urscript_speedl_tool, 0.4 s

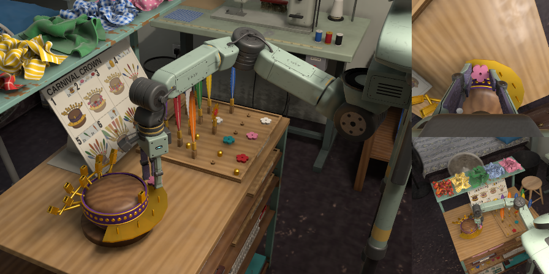R -129 769 962, 0 100 0, 49 0 -87, 35. Base. Camera 874, 0 56 83, 100 -1 0

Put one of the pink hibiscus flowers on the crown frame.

speedl(in_tool([0.001, 0.002, 0.016, 0.00, 0.00, 0.00]), a=5)
rq_move(255)
set_base([0.000, 0.000, 0.000])
